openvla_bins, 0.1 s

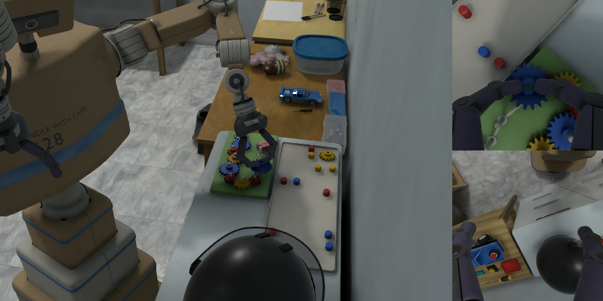R -324 70 738, 0 80 60, 57 -50 66, 126, tips 0 -74 146, 0 74 147. L 97 40 1268, 30 94 15, -84 33 -43, 12, tips 0 16 130, 0 -13 130. Base. Camera 856, 0 -80 -60

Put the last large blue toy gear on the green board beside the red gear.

128 128 128 128 128 128 255 128 128 128 128 128 128 126 126 132 128 129 128 0 128 128 128 128 128 128 128 128 128
